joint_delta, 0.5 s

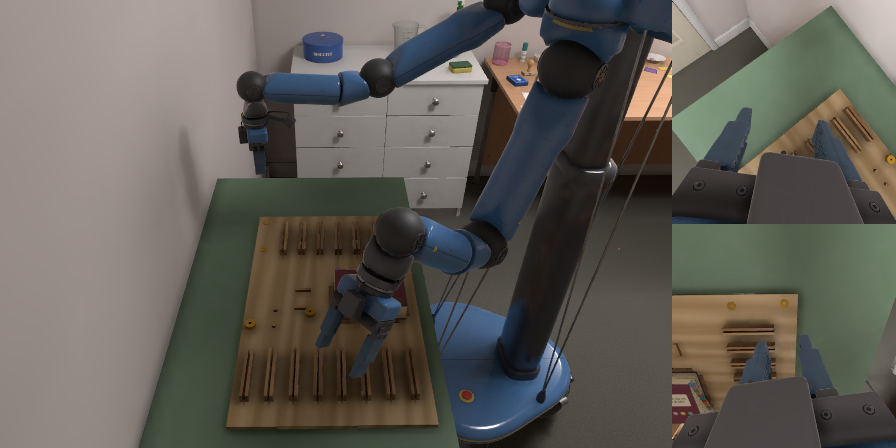R joints -12 56 42 0 -98 2, 708 -80 212, 0 0 -100, 17 -99 0, 34. L joints 42 25 106 0 -98 0, 506 600 278, 40 37 -84, 67 -74 0, 70. Torso joints 734. Base. Camera 525 1143 973, -1 -79 -62, -100 2 0

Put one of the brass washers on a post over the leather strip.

R500498505500498500500 L500499502500499500500 T450 B500500500
